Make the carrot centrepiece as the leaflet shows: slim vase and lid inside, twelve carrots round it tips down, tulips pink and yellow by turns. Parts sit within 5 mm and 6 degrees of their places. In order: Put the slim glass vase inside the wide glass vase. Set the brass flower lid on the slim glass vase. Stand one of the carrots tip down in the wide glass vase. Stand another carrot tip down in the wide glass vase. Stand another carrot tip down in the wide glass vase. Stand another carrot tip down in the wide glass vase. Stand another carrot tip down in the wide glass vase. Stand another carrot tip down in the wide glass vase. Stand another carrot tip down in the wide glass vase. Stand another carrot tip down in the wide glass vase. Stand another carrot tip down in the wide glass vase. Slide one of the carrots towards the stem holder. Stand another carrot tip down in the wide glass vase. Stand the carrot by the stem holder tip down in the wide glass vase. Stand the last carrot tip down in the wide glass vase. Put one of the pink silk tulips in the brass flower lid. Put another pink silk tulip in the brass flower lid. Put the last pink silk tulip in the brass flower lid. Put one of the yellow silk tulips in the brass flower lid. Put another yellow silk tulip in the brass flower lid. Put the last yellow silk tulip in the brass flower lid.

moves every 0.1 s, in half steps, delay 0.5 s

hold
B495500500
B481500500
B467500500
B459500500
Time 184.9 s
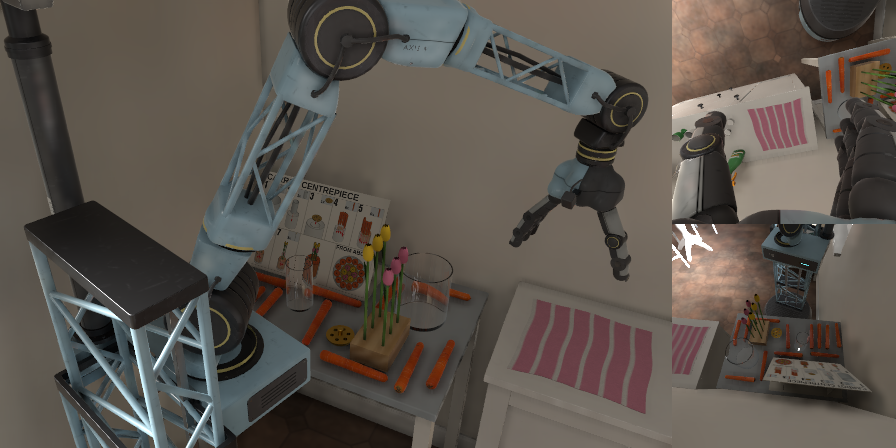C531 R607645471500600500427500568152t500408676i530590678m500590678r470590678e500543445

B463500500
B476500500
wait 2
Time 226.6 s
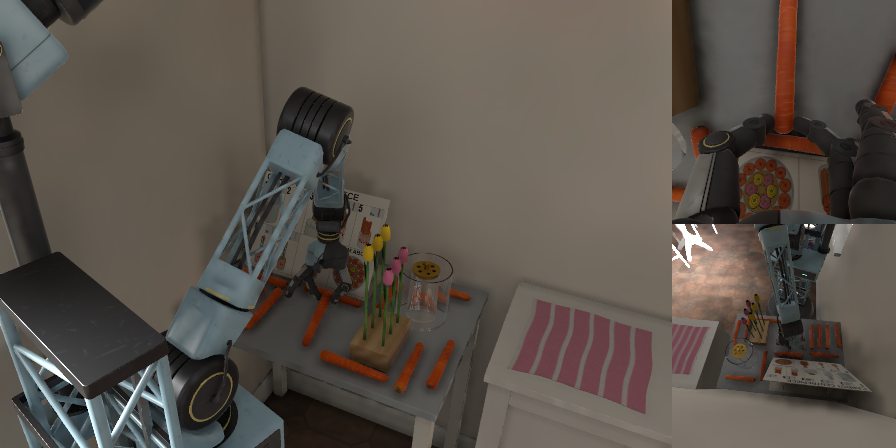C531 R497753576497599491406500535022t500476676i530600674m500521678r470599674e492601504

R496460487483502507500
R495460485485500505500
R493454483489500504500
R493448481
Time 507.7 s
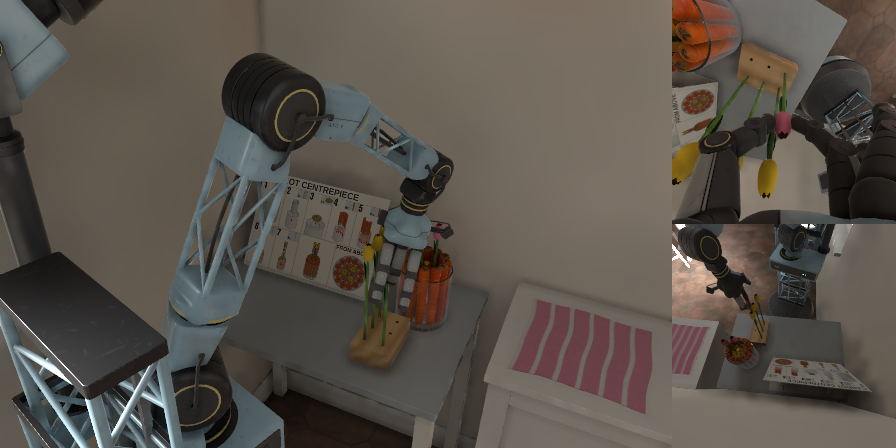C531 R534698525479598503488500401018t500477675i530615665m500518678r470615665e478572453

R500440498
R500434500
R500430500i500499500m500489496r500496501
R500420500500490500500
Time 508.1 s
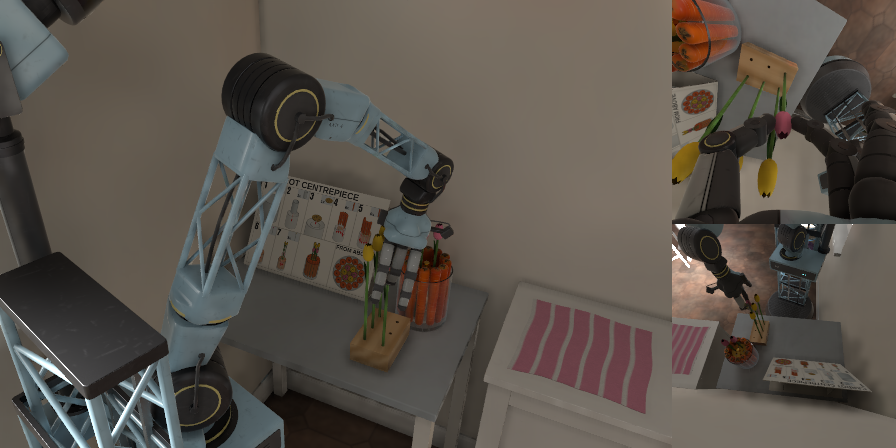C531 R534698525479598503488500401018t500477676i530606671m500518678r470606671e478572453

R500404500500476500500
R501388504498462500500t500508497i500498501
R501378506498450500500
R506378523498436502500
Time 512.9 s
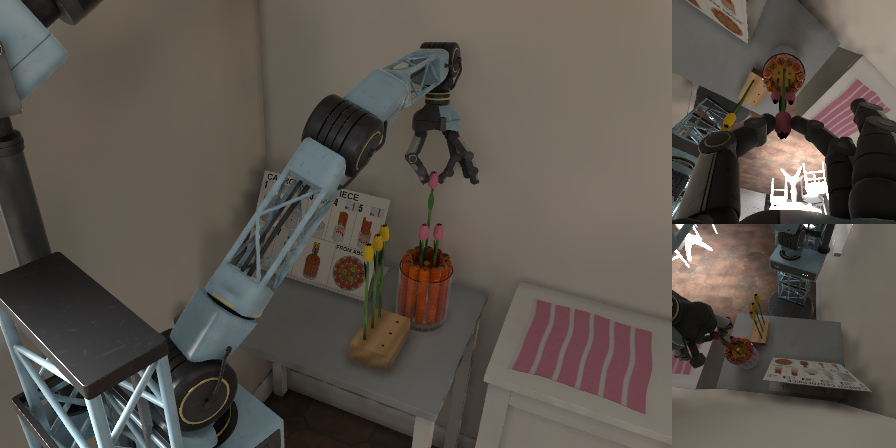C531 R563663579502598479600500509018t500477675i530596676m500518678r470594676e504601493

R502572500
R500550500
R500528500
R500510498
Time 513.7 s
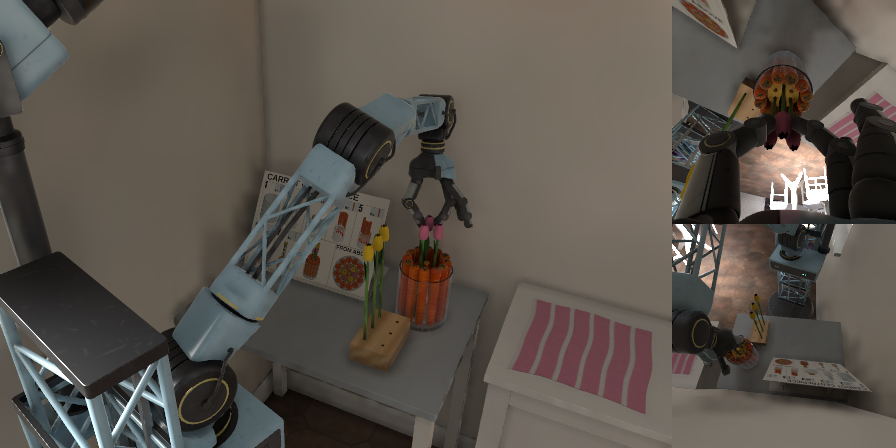C531 R563694579502598479600500509018t500477675i530596676m500518678r470594676e509604493

Rt500499500m500499500
Rm500501500
Rt500499500
Rt500499500m500501500
Rt500499500i500502499m500501500r500502499
Rt500494500i500505497m500506500r500506498
Rt500493500i500516491m500508500r500517491
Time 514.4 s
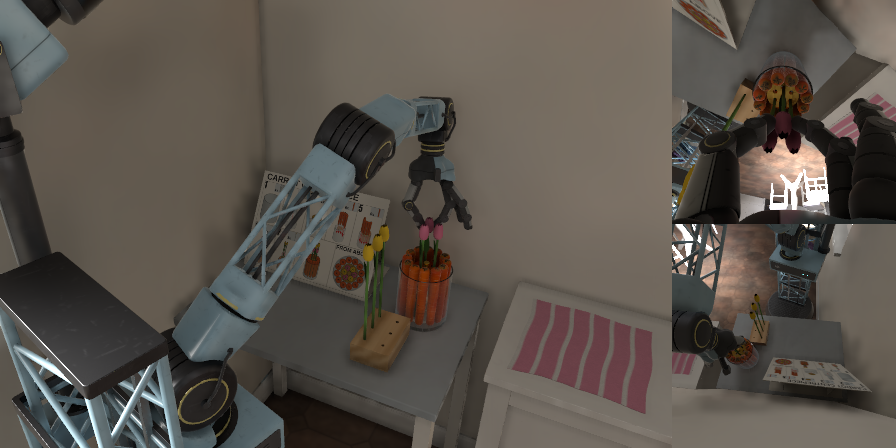C531 R563694579502598479600500509020t500477676i530596676m500519678r470594676e509604493

Rt500495500i500517490m500506500r500520489
Rt500499500i500516490r500519488
Ri500514489r500513490
Ri500511491r500509493
Rr500506495
Ri500504497
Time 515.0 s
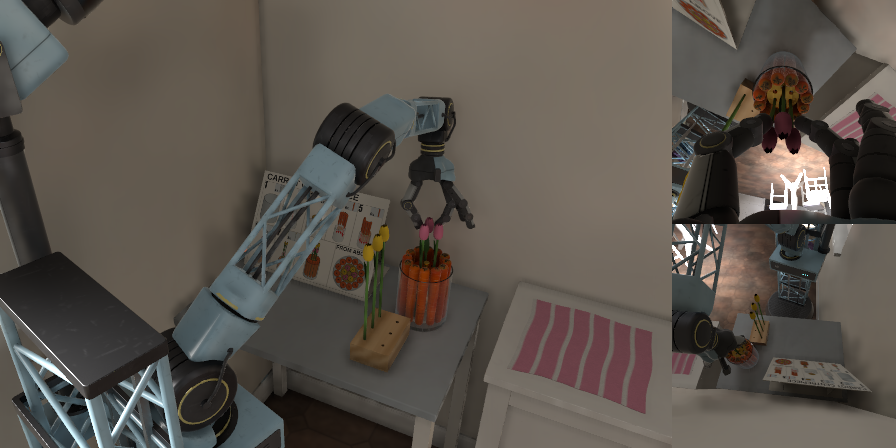C531 R563695579502598479600500509032t500471676i530605671m500526678r470605671e509605493

Rr500501499
Ri500501499
hold
Rr500502498
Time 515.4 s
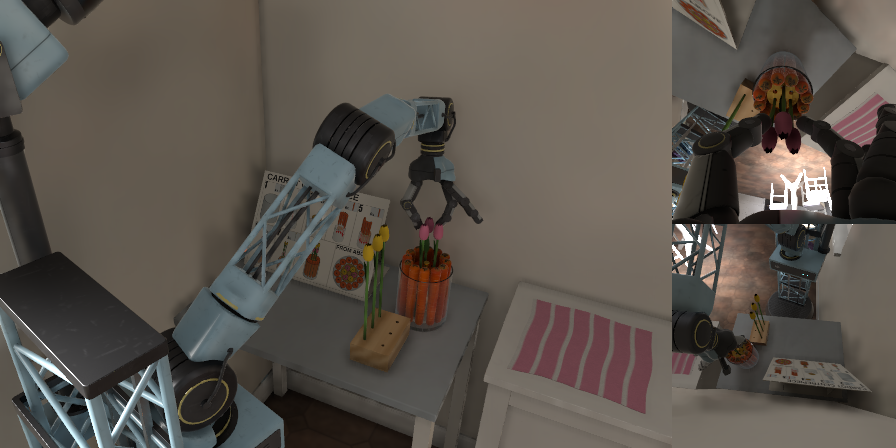C531 R563694579502598479600500509034t500471676i530622659m500527678r470623659e509605493

Ri500503497
R500498500
R500484500r500503497
R500462498
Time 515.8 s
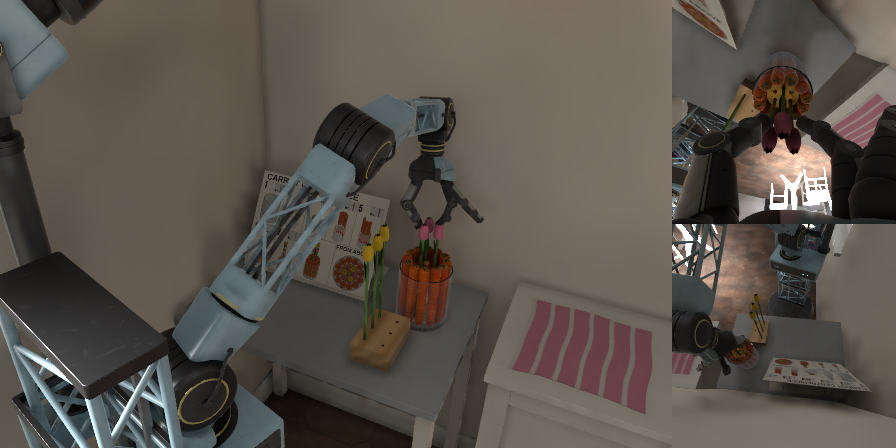C531 R563694579502598479600500509034t500471676i530624658m500527678r470623659e509605493

R490440492
R478424477
R456420459500498500500e465446453
R437424440500496500500e452430433
R420440427e438422424
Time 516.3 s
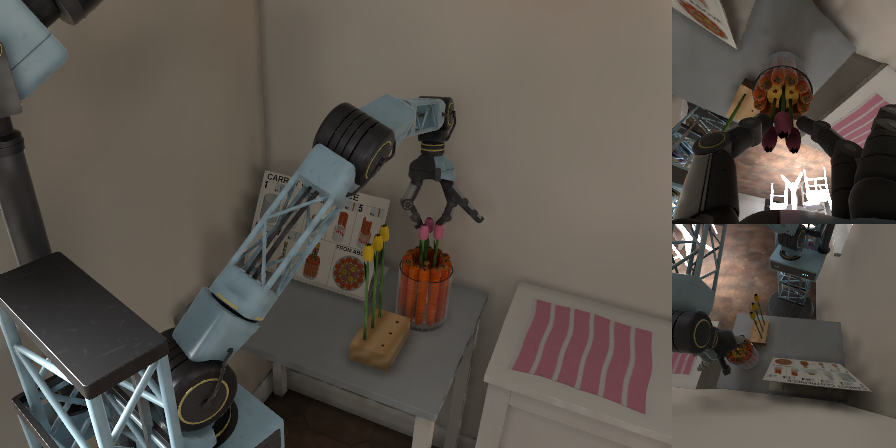C531 R563693579502598479600500509034t500471676i530622659m500527678r470622659e509604492

R411460420498496502500
R406482417498496502500
R408502417498496502500
R418514425
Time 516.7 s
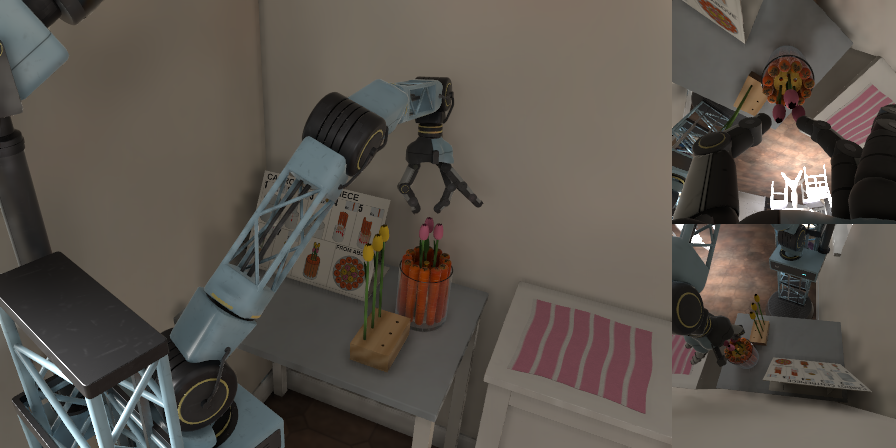C531 R559679574502598479600500509034t500471676i530622659m500527678r470622659e504597487

R440518446500498502500
R466514467
R483506485
R495502497
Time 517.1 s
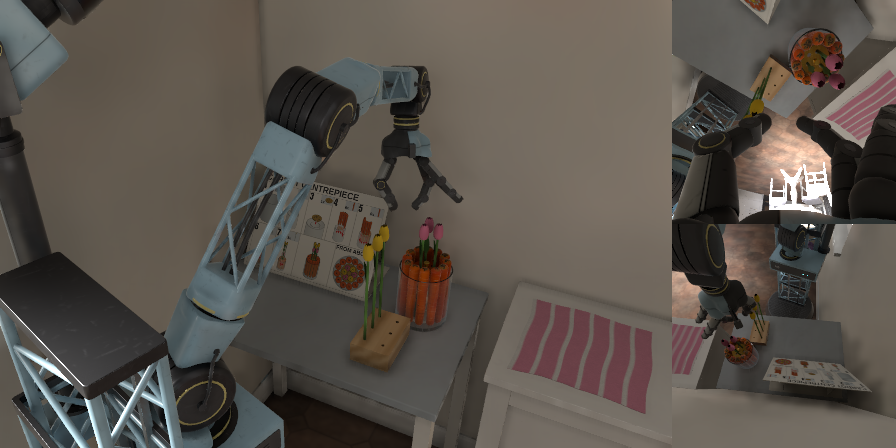C531 R541670558503598480599499513034t500471676i530622659m500527678r470622659e489580470

hold
hold
R500516498
R499534494
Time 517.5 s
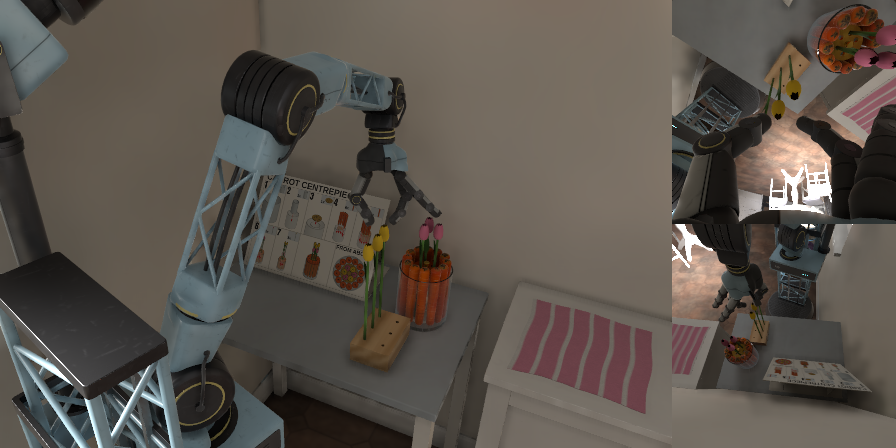C531 R528673546503598480599499514034t500471676i530622659m500527678r470622659e475572460

R499544492
R499542492e514504502
R499538492
R501532494500500500500
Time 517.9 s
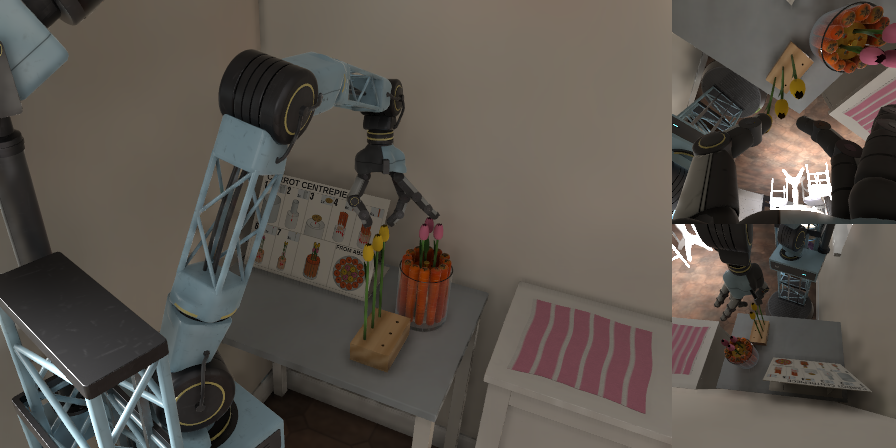C531 R528674546503598480599500514034t500471676i530622659m500527678r470622659e476573460

R501518496
R500506498
hold
hold
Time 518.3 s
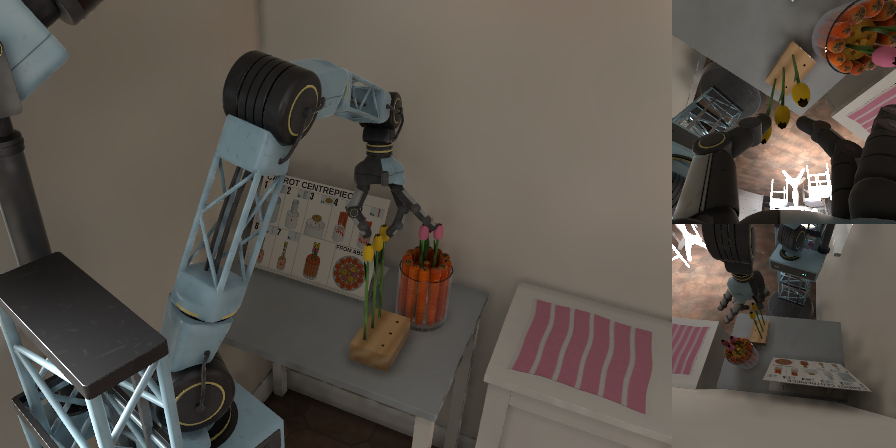C531 R527682544503598479599500514034t500471676i530622659m500527678r470622659e478573461

Rt500501500i500502498m500498500r500502498
Rt500505500m500494500
hold
Rm500494500r500503497
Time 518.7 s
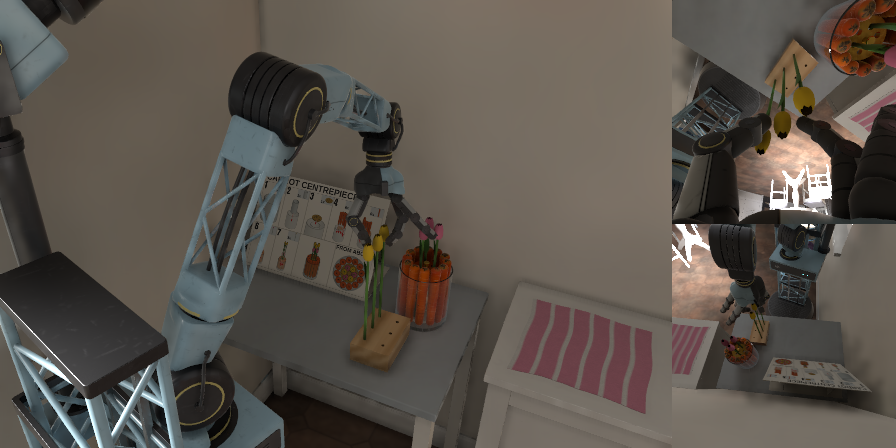C531 R527686543503598479599500514034t500471676i530622659m500527678r470622659e479574461

Rt500505500m500494500
Rm500494500
Rt500501500m500499499
Rt500502499m500495498r500503497
Rt500505498i500499500m500491496r500500499
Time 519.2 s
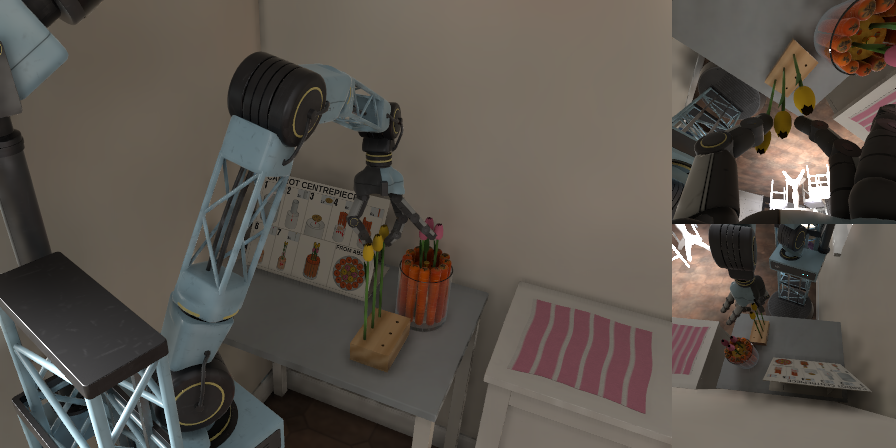C531 R527686543503598479599500514025t500474676i530622660m500523678r470621660e479574461

Rt500507497i500495504m500487495r500496504
Ri500492506m500488496r500493505
Rt500507498i500494505r500493505
Ri500496503r500492505
Ri500499501r500492505
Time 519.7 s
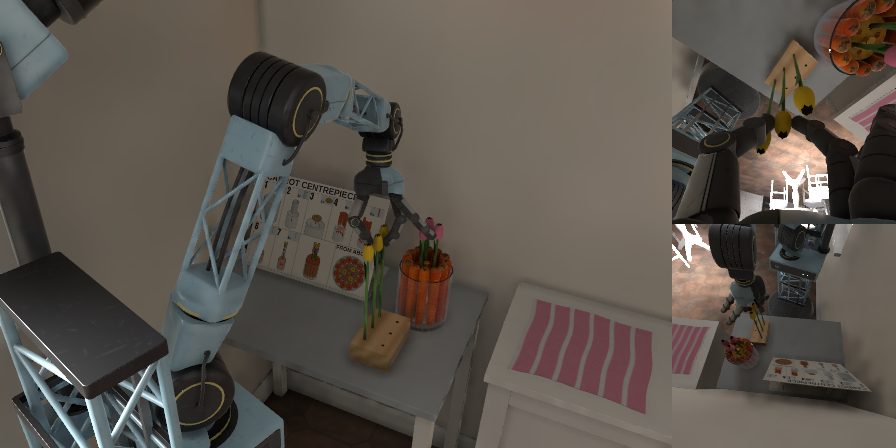C531 R527686543503598479599500514020t500476676i530621660m500519678r470620661e479574461

Ri500498501r500492505
R500496500r500492505
R500480500r500493504
R500460500
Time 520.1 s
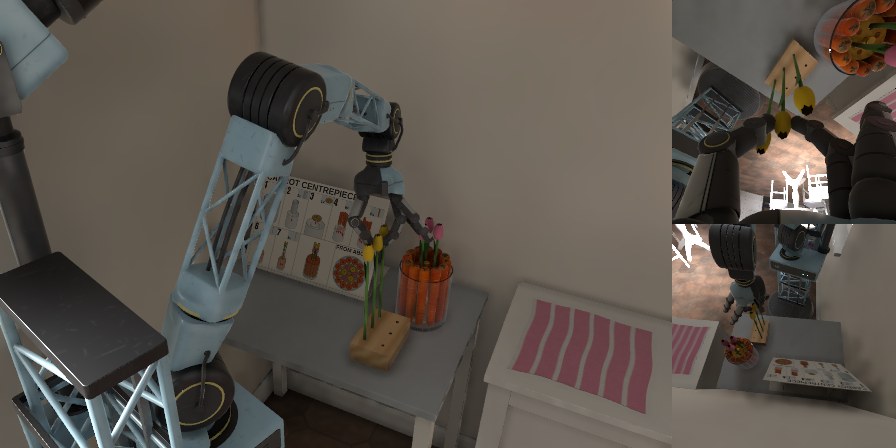C531 R527686543503598479599500514018t500477675i530610669m500518678r470612667e479574461

R500444500
R500436500r500498501
R500434500
R502436498
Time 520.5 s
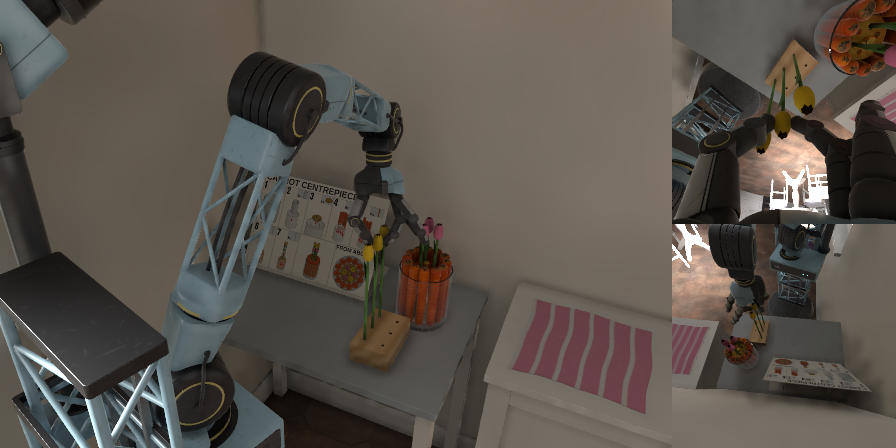C531 R527685543503598479599500514018t500477676i530605672m500518678r470603673e479574461

R507436493497496494500
R516436489496490489500
R534438496496470489500
R556440508497450492500
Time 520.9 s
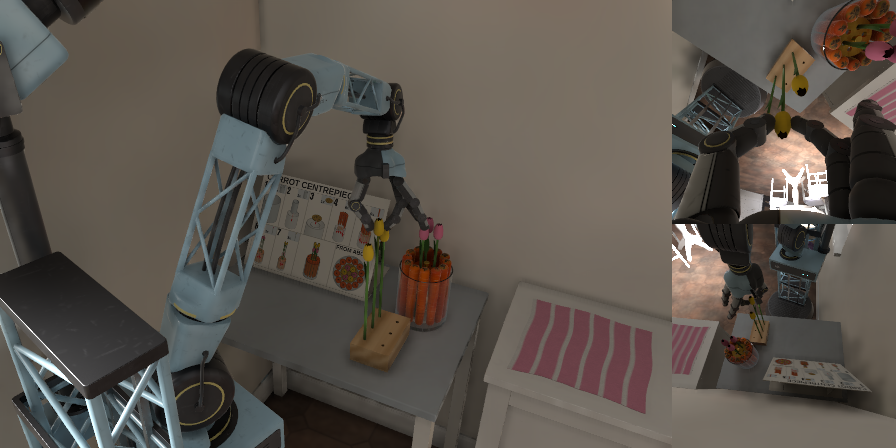C531 R527673543503598480599500514018t500477676i530603673m500518678r470599675e475572459

R572440518495438495500e524508500
R576436519493434495500
R576434519495434495500
R577436521495432497500
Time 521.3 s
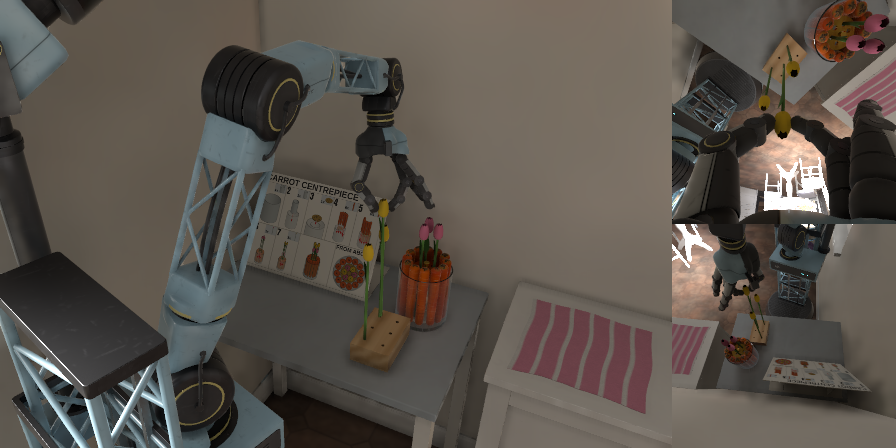C531 R530660542509597479598495520018t500477676i530603673m500518678r470598675e470570457

R577436523495430497500
R578440529495430495500
R572448538497430494500
R564458550499430494500
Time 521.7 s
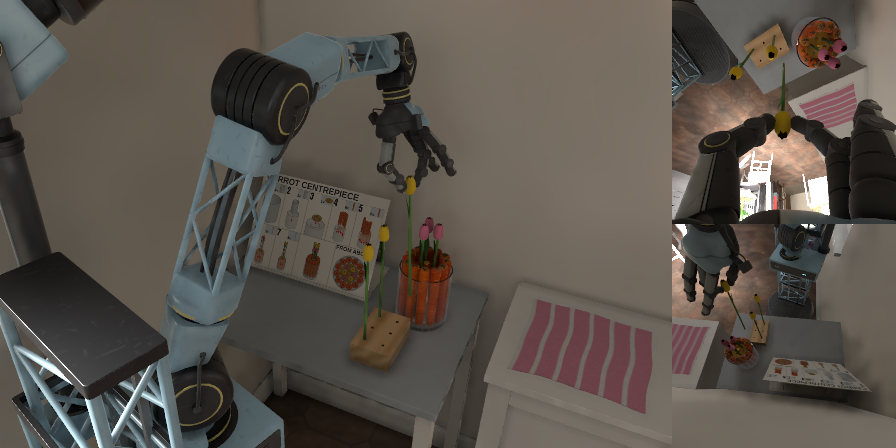C531 R545647546521596483579494561018t500477676i530603673m500518678r470598675e474571457

R556476567499428494500e536520522
R543490582499428492500e539524528
R510498592501426492500
R478500585501428494500
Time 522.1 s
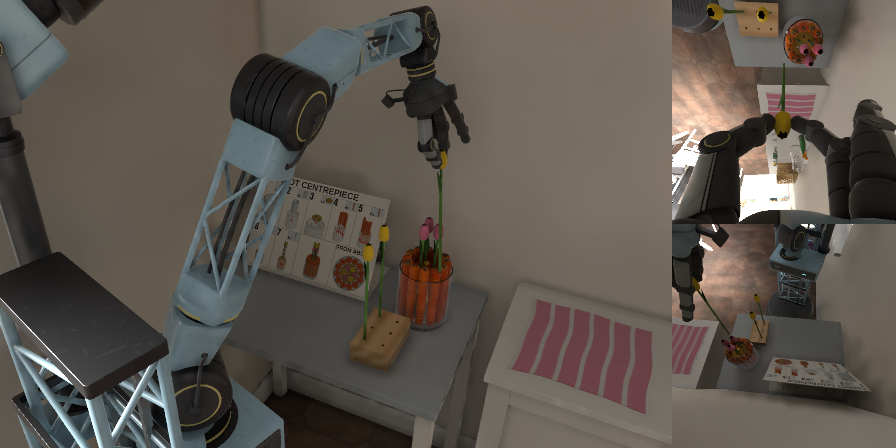C531 R563632553530595494534495594018t500477676i530603673m500518678r470598675e482574458

R473500555495446505500
R486502525485468519500
R503518504485488521500
R506530497490498512500
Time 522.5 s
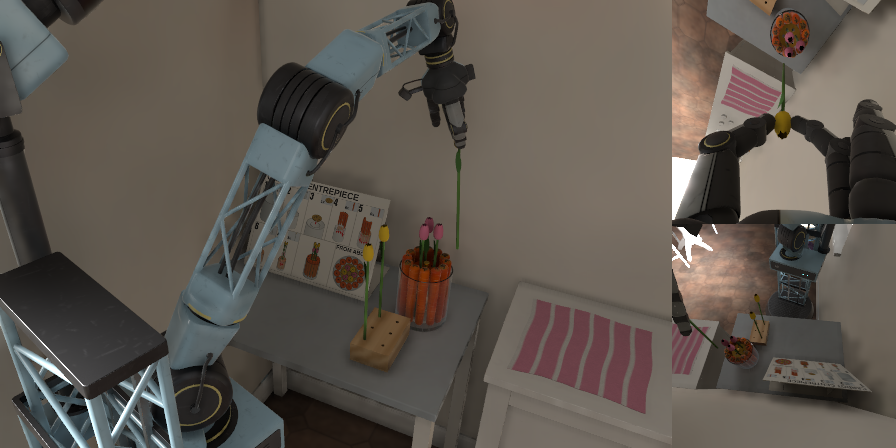C531 R571629567532594508488496599018t500477676i530603673m500518678r470598675e489578462

R499522494
R498512498
hold
R500500500500500502500
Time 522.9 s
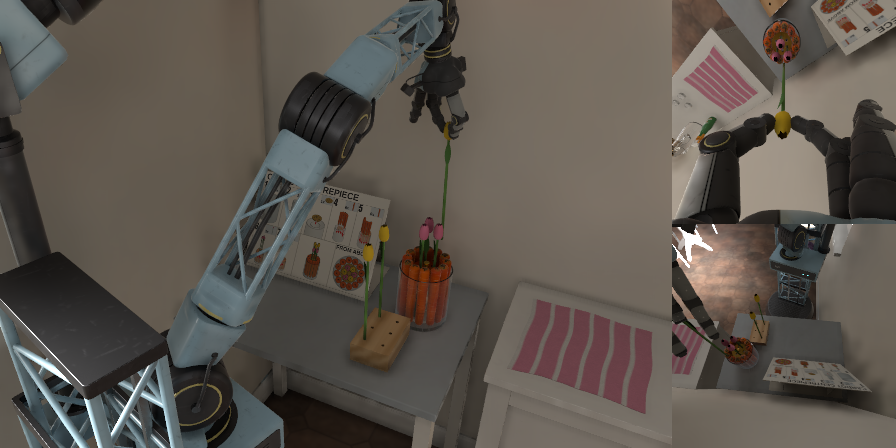C531 R568629577522597512456499590018t500477676i530603673m500518678r470598675e497584467

hold
hold
R492510491
R485524486502500498500
